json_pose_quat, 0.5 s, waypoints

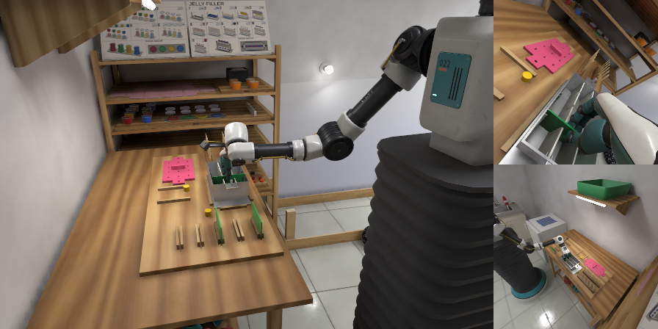R 463 -515 97, -4 -5 -100, 2 -100 4, 0, tips 16 40 124, 24 53 125, 7 52 126, -10 43 57, -21 39 53. Base. Camera 674 605 630, -22 -89 -39, -97 25 -2
{"arm": {"position": [0.463, -0.515, 0.097], "rotation": [0.023, 1.000, 0.010, -0.018], "gripper": 0.000, "thumb": [0.016, 0.040, 0.124], "index": [0.024, 0.053, 0.125], "middle": [0.007, 0.052, 0.126], "ring": [-0.010, 0.043, 0.057], "little": [-0.021, 0.039, 0.053]}, "base": [0.000, 0.000, 0.000]}

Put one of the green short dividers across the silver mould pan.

{"arm": {"position": [0.463, -0.515, 0.085], "rotation": [0.024, 1.000, 0.010, -0.017], "thumb": [0.016, 0.038, 0.124], "index": [0.024, 0.054, 0.125], "middle": [0.007, 0.053, 0.126], "ring": [-0.010, 0.043, 0.056], "little": [-0.020, 0.039, 0.054]}}
